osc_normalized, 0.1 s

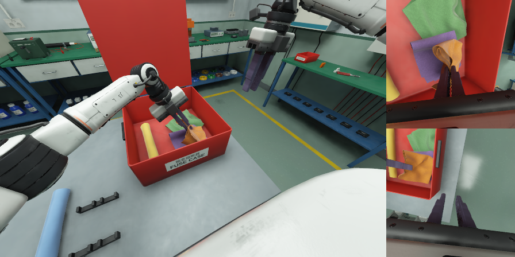R 451 -407 1077, 0 13 -99, 0 -99 -13, 28. L 507 -180 918, -11 -45 -89, 6 -89 44, 5. Base. Head -25 45. Camera 144 -35 1301, 64 -30 -71, -42 -91 0

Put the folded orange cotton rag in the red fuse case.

[0.000, 0.000, 0.000, 0.000, 0.000, 0.000, 0.56, -0.010, 0.026, -0.075, -0.036, -0.030, -0.023, 0.94, 0.000, 0.000, 0.000, 0.000, 0.000]
